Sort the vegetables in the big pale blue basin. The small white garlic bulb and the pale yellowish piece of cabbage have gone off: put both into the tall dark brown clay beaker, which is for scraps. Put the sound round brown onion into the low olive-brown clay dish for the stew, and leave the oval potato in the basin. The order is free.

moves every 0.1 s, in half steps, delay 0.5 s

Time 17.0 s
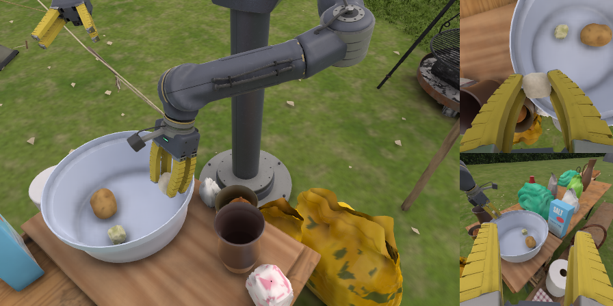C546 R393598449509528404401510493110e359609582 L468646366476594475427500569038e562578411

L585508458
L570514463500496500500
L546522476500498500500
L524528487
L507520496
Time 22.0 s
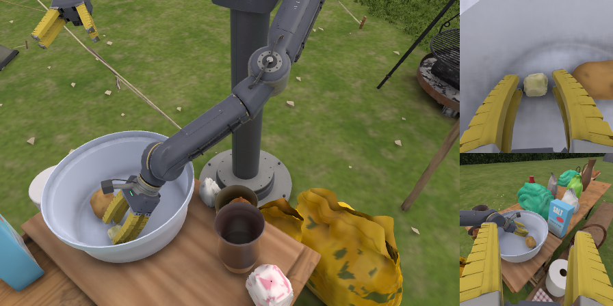C546 R393598449509528404401509493110e359609582 L423687362442572463445499584054e520613434

L500500500500500500500
hold
L500500500
hold
L502500500
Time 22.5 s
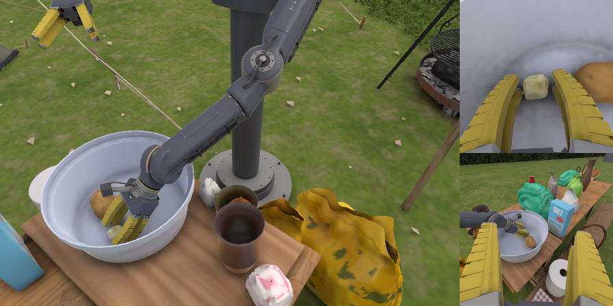C546 R393598449509528404401509493110e359609582 L423688361442572462445500584052e519613435

L504482499
L506460499
L510434498500500500491
L512424498
L512426498
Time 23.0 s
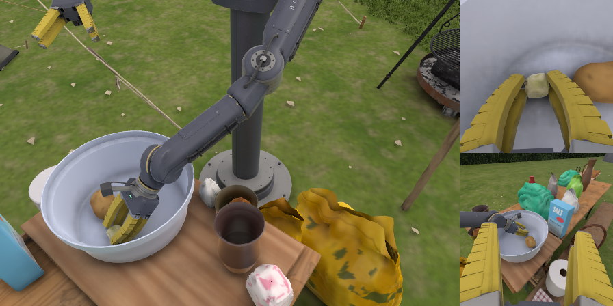C546 R393598449509528404401509493110e359609582 L423688361442572462445500584034e519613434

L508444500
L504470501
hold
hold
hold
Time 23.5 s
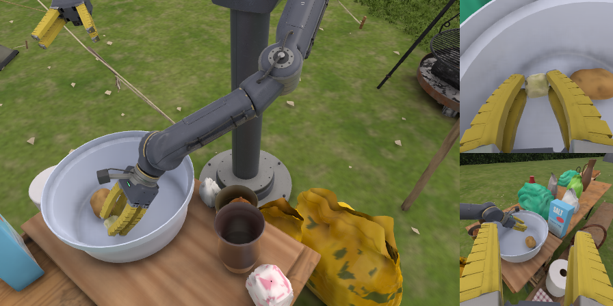C546 R393598449509528404401510493110e359609582 L425672361442572462445500584034e531606425

hold
hold
L500476500
L502450500
L511420496503496495500e522444471
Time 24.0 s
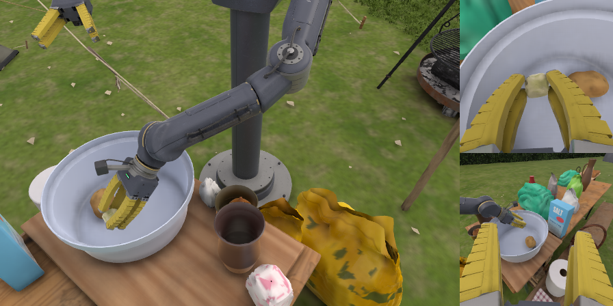C546 R393598449509528404401509493110e359609582 L426668361442572462445500584034e533604424

L525408495507492492500e530430467
L549410490510490490500e544426464
L571424487512488489500
L590444483514486487500
L603464482514484487500
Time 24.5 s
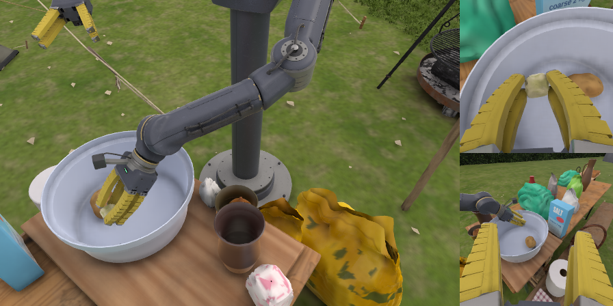C546 R393598449509528404401509493110e359609582 L427659361443572462444500583034e536599420

L608480481514484487500
L612492480514484487500
L612498480514484487500
L612502480513484485500
L610504479513486485500
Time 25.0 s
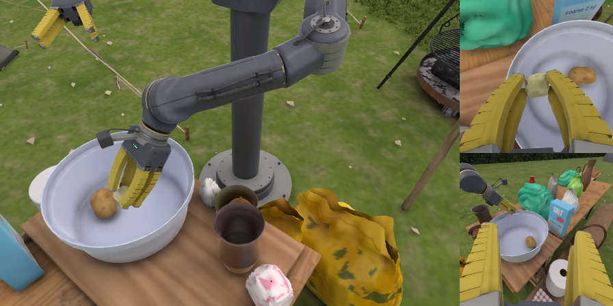C546 R393598449509528404401510493110e359609582 L446641357455581463435498576034e551583413

L610504479514484487500
L612510480512484487500
L608518481510486488500
L592530483509492492500
L575538486505496495500
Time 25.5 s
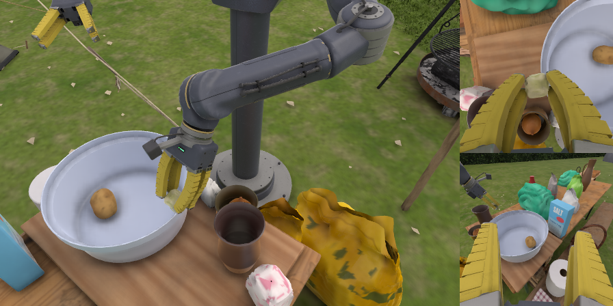C546 R393598449509528404401510493110e359609582 L475640352470589467424499565034e569576411

L545542492502498498500
L520540498
L504524499
hold
L500500500
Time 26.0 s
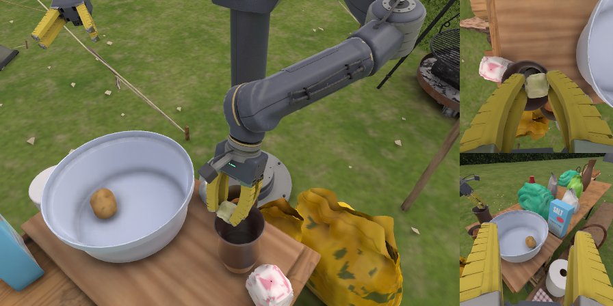C546 R393598449509528404401510493110e359609582 L500646348480594472418500558034e583576412

hold
L498500500500500500510
L500500500500500500509
hold
L500500500
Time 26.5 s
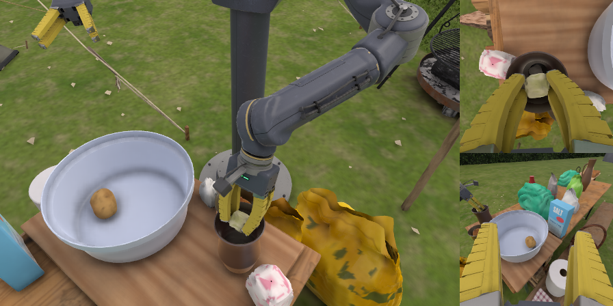C546 R393598449509528404401509493110e359609582 L503652347481594472418500557034e584579412

hold
hold
L500496500
L500476502
L502452508500500500512
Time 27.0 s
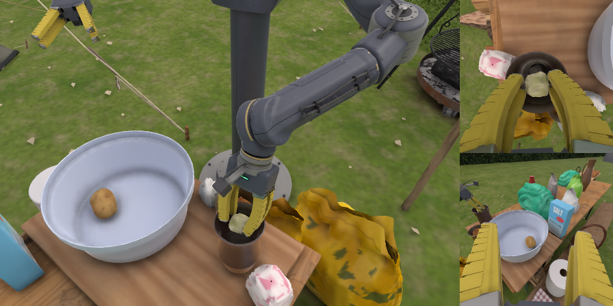C546 R393598449509528404401509493110e359609582 L503652347481594472418500557044e584579412

L509428525
L518418545500500500538
L524420566
L529432580502500500540
L533444587502500500540
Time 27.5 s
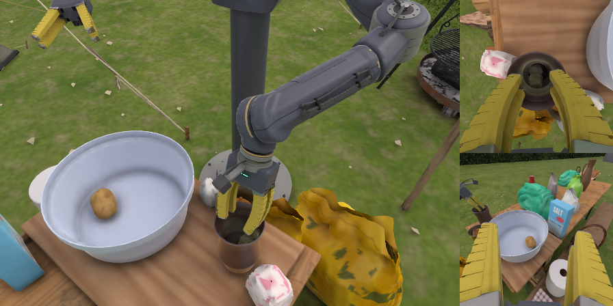C546 R393598449509528404401509493110e359609582 L503647348481594472418500557044e585576412

L533452589502500500534
L529464578
L520474557
L511486530
hold
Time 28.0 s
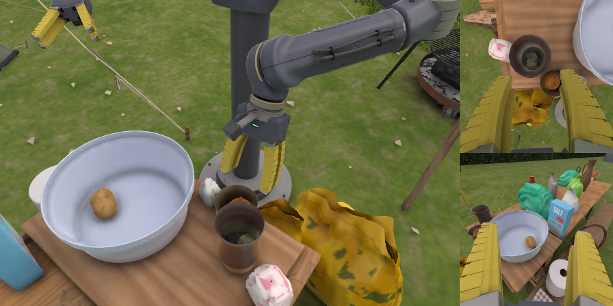C546 R393598449509528404401510493110e359609582 L510628365480594471418500557089e601565415

L500502502
hold
hold
L500500500
hold
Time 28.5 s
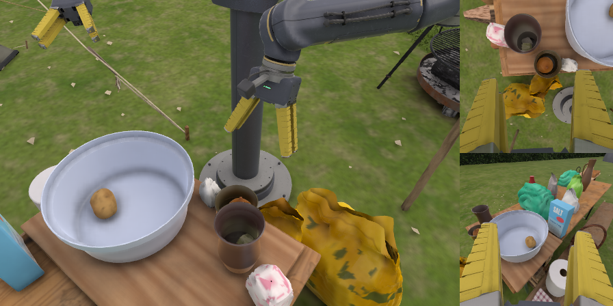C546 R393598449509528404401510493110e359609582 L514622378481594472418500557110e609562418

hold
hold
hold
hold
hold
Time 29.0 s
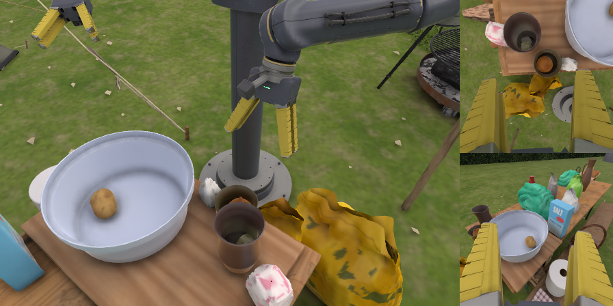C546 R393598449509528404401509493110e359609582 L514622378481594472418500557110e608562418

hold
hold
hold
hold
hold
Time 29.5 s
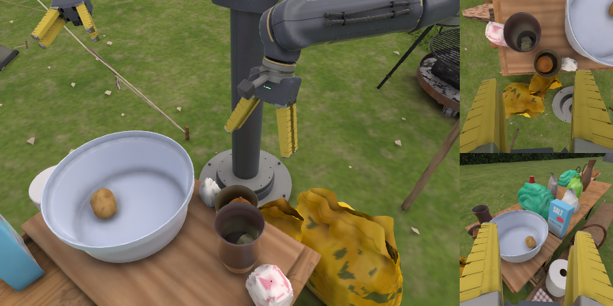C546 R393598449509528404401509493110e359609582 L514622378481594472418500557110e608562418

hold
hold
hold
hold
hold
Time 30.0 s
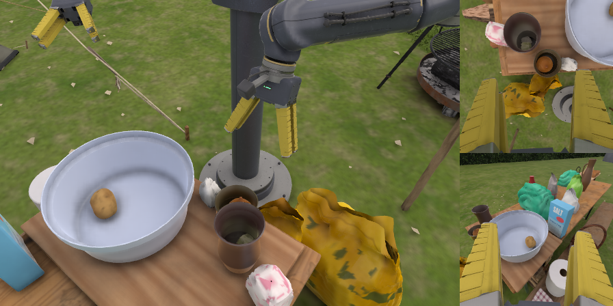C546 R393598449509528404401509493110e359609582 L514622378481594472418500557110e608562418

done
